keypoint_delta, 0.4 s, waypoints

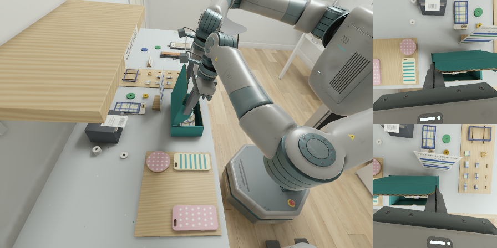R 31 465 659, -27 96 -1, 6 3 100, 2. L 40 463 472, -28 96 -1, -13 -3 99, 2. Base. Camera 1410, 6 75 66, 100 -8 0

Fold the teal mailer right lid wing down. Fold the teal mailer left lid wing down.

R564540502429467503428468494 L564541502430466493428467502 B501500500
